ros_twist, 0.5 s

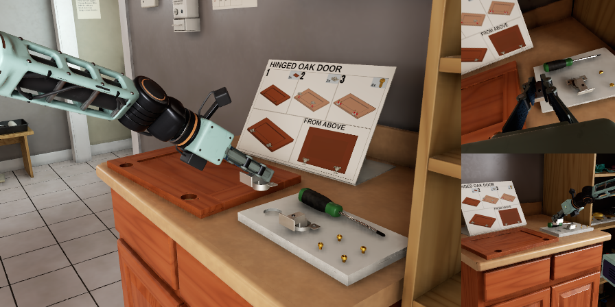R 809 64 99, 77 28 -57, 34 -94 0, 15. Base. Camera 583 -700 378, 21 93 -29, 97 -22 -3

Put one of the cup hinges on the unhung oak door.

twist: {linear: {x: -0.128, y: 0.186, z: 0.020}, angular: {x: -0.01, y: -0.01, z: 0.06}}
gripper: {position: 0.007}
cmd_vel: {linear: {x: 0.000, y: 0.000}, angular: {z: 0.000}}
